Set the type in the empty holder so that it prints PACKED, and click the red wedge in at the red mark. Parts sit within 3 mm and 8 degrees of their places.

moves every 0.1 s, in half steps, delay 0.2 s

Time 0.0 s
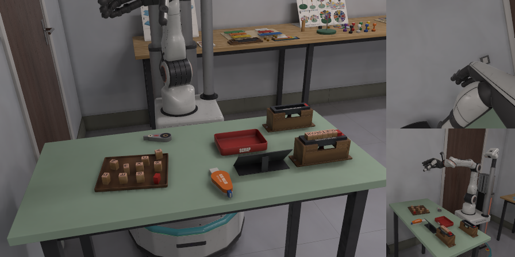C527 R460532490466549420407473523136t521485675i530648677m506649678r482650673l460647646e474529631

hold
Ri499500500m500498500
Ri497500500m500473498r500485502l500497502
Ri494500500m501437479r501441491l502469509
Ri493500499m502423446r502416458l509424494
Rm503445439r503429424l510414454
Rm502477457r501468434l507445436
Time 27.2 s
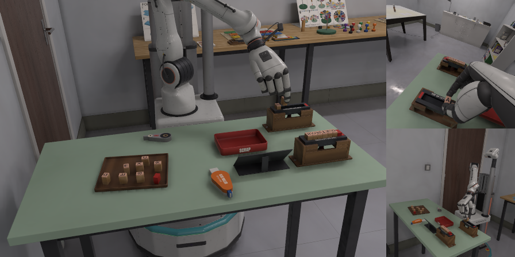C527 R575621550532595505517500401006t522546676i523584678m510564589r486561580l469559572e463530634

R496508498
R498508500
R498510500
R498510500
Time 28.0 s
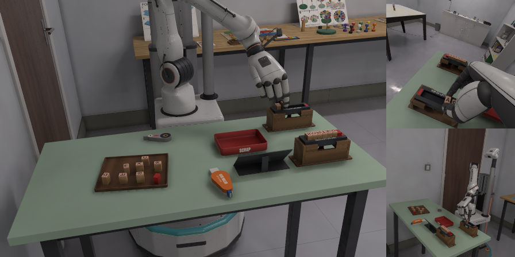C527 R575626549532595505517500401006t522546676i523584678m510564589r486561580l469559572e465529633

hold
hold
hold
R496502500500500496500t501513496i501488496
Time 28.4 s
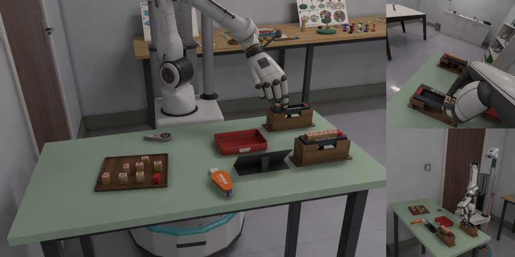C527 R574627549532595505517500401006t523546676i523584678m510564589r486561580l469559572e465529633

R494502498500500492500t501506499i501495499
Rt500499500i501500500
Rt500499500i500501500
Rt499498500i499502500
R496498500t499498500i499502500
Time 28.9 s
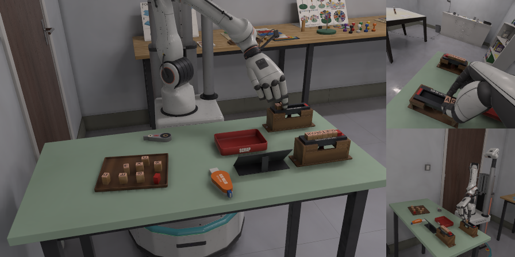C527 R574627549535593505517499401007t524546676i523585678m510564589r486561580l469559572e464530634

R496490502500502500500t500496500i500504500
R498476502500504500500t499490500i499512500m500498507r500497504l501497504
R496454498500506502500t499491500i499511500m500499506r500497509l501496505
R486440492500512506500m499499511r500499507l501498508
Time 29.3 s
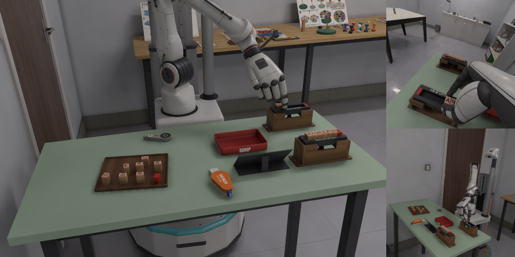C527 R574626549535593505516499401011t523543676i522587678m510564589r486561580l469559572e463530635

R462440480500520510500m499500506r500499504l501499505
R440448468500526512500m499501506r500500503
R424466459502530514500m500500503r500500503l500500502
R416482453504530518500m500500503r500500503l500500503
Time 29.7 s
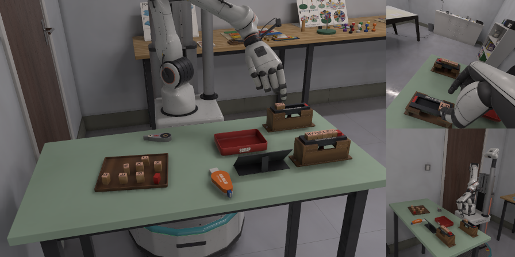C527 R570615547532595502507499400025t522534676i521599678m509562599r486558588l469556580e460531636

R412492449506532520500m500500503r500500503
R410496447506534520500m500500503r500500503l501500502
R410498449504532518500m500500503r500499502
R408500447506532518500l501500501
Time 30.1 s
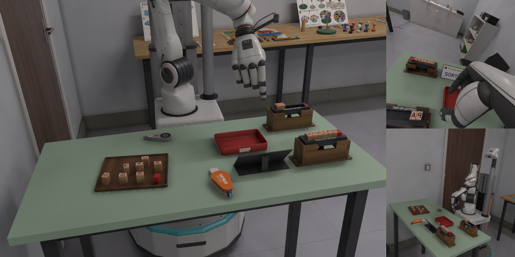C527 R552610537521598498484502401025t522534676i521599678m509562603r486558591l469555583e461531638

R408500447506534518500
R410500447506534518500
R410500447506532518500
R408500445508532518500
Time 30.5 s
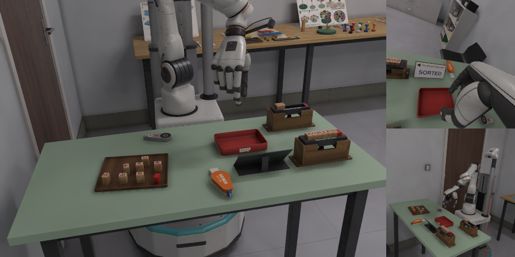C527 R532610526510600499460503408025t522534676i521599678m509561605r486557593l470555584e467529636

R408500445508534516500
R408500445508534516500
R408500445508534516500
R404502445508534514500
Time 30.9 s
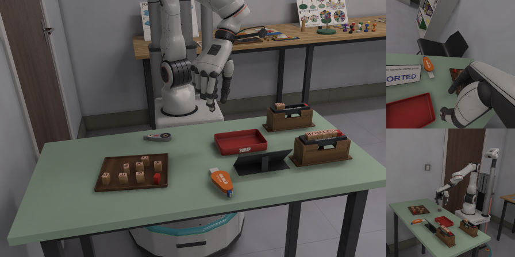C527 R512609514499600504438503421025t522534676i521599678m509562605r486557593l470555584e474528628

R406502445508532512500
R404500445508534512500
R406502445508534512500
R406504447508532510500
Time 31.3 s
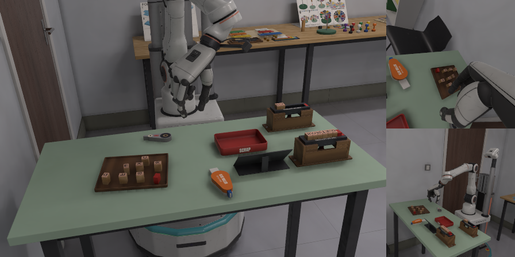C527 R491609503493599512420502439025t522534676i521599678m509562605r486557593l470555584e481529614

R414514451508530508500
R426524457510528508500
R440538466510526508500
R452550472512524506500
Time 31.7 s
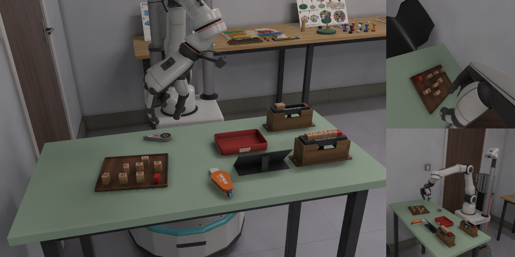C527 R472610492492597521408500461025t522534676i521599678m509562605r486557593l470555584e483533596

R464560480512522504500
R474564486512520504500
R484560492510518504500
R490552494508516502500
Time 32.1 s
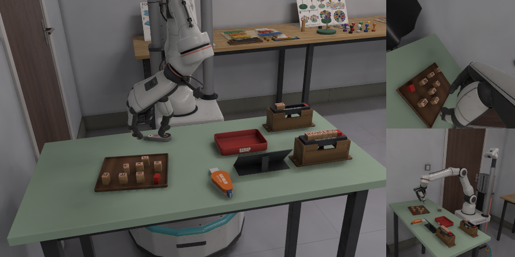C527 R461621486493595531402500479025t522534676i521599678m509562605r486557593l470555584e483542579

R494538498506510500500
R498522500504506500500
R500508502
hold
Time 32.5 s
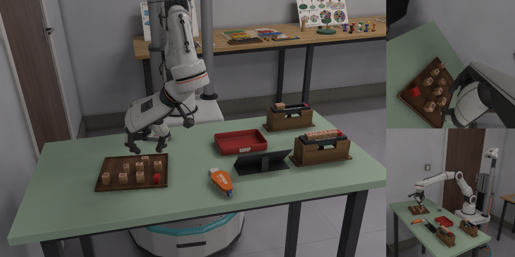C527 R459633484496592539400499491025t522534676i521599678m509562605r486557593l470555584e483549568

hold
R492508510
R486516520
R482520526
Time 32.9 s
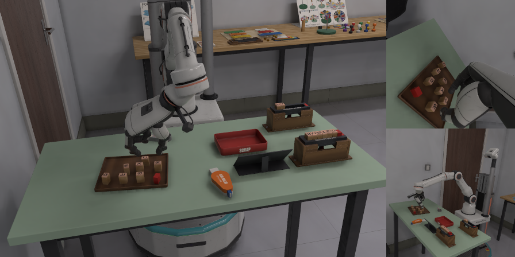C527 R459634485496592539400499492025t522534676i521599678m509562605r486557593l470555584e483550567

R482518524
R486520518
R490518512
R496514506
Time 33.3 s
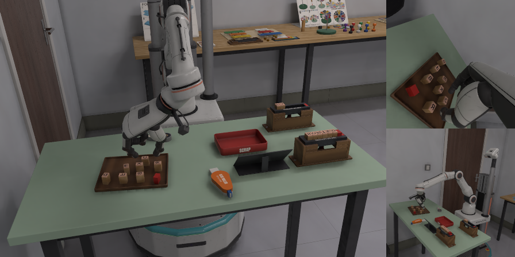C527 R456638489496592539400500492025t522534676i521599678m509562605r486557593l470555584e481548570

R498510502
hold
R500500502
hold
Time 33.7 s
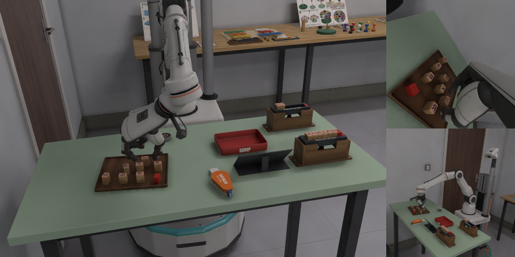C527 R454642490496592539400499492025t522534676i521599678m509562605r486557593l470555584e481548570

hold
Rt500502500i500497500
R500500502t500504500i500494500
Rt500504500
Rt500504500i500494500
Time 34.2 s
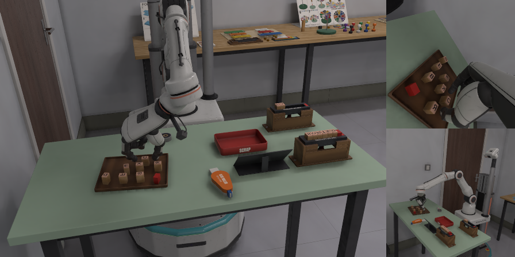C527 R454642490496592539400499492024t522535676i522598678m509562605r486557593l470555584e481548570

Rt499504500i500494500
Ri500494500
Rt499504500i500494500
Rt500504500i500494500
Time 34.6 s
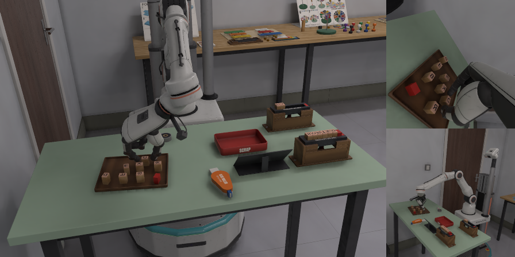C527 R455642490496592539400499492015t522540676i522590679m509562605r486557593l470555584e481548570

Rt500504500i500494500
Rt500504500i501493499
Rt500502500i500496499
Rt501508498i502491497m500500497r500500498l500500498
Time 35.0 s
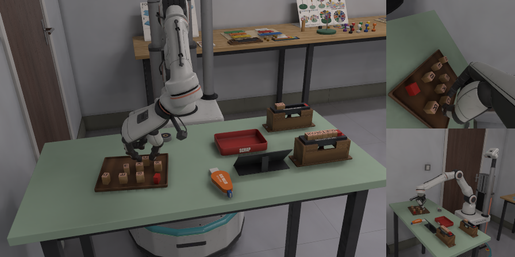C527 R454642490496592539400499492008t521543677i522584679m509562605r486557593l470555584e481548570

R500490502t501514496i502487495m500499495r500500496l501500496
R500476502t502515495i503486495r500500496
R500452502498502500500t501516495i502485495m500500495r500500496l501501496
R500432504494508500500m500500495r500500496l501501496
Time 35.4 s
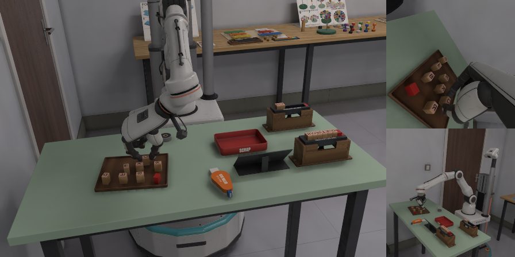C527 R455641490496592539400499492006t521544677i523582678m509561602r486557591l470555582e481547570

R506414508490516500500r500500496
R516406516486522498500t502515496m500500496r500501496l500501497
R532412524482526496500m500500496r500501496l500501497
R550424532482528492500
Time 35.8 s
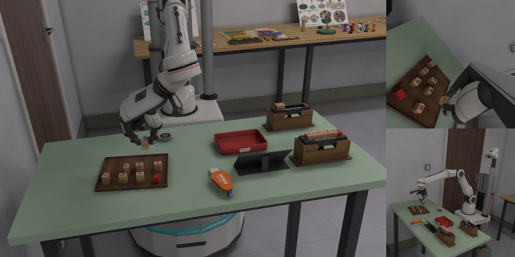C527 R456625491500594534400499501006t521545676i522582678m509561597r486557586l470556577e480544575

R568444540486528490500m500500496r499501497l500501497
R580466547490528490500
R588486549496530490500m500501497r499502498l500501498
R592496551498530490500
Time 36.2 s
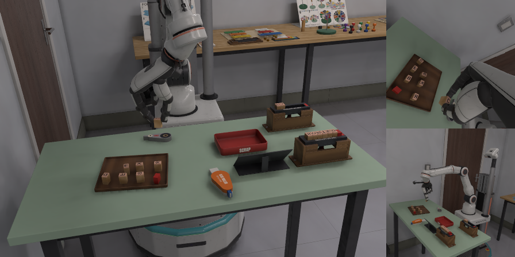C527 R468611498510598519402506521006t521544676i522582678m509562592r486558582l470558574e481538584

R592502551500528490500m500502498r500502499l500501499
R592500551502530490500
R592502549502530490500r500502499
R592502549504530490500
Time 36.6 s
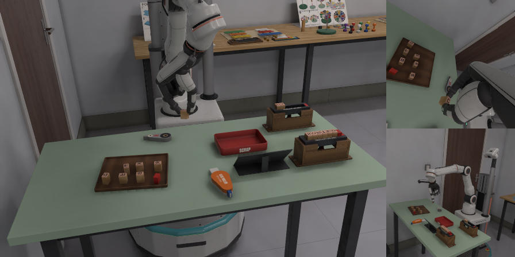C527 R489610508520597513410513541007t521545676i522582678m509564590r486560580l469559572e484536591

R590500551506530490500
R592500551506530490500
R592502549506528492500
R592502547508528494500
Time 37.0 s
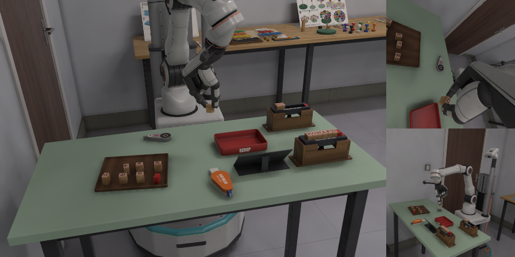C527 R509610518528596508423517561007t521545676i522582678m509564589r486561580l469559572e486535593

R594500549510528494500
R594500549512528496500
R594500549512526496500
R594500547512526498500
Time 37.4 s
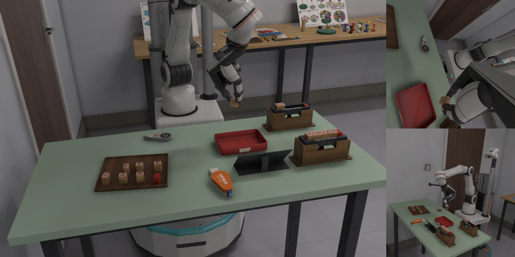C527 R530610528532594506438516577007t521545676i522582678m509564589r486561580l469559572e490535595

R594500547512526498500
R594500547512526500500
R592500547512526500500
R592502547510526500500
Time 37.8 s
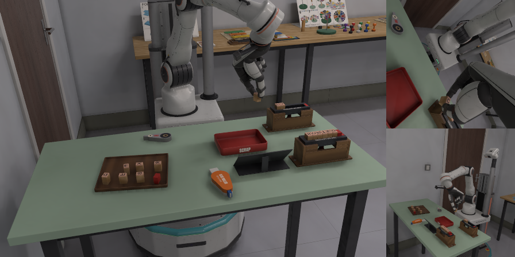C527 R551610537533594508454509588007t521545676i522582678m509564589r486561580l469559572e495536594

R590508547508526500500
R586516545508524500500
R566530534504520498500
R542538522500516496500
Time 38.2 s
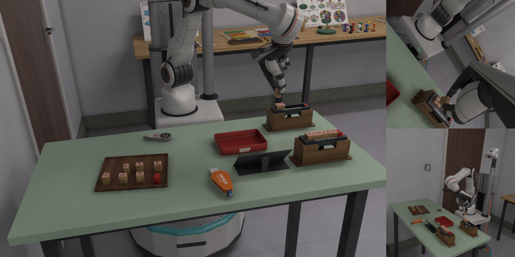C527 R571612547531595507472502596007t521545676i522582678m509564589r486561580l469559572e501538593

R520532514500512496500
R506524508
hold
hold
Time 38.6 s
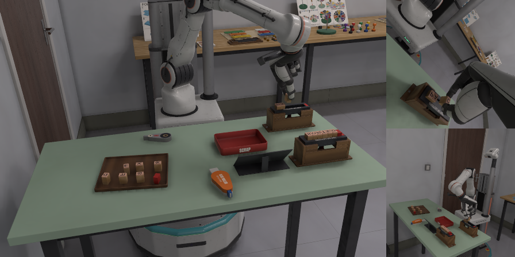C527 R579619551531595505482500598007t521545676i522582678m509564589r486561580l469559572e503539593

R498498500
hold
hold
hold
R498502502500502500500
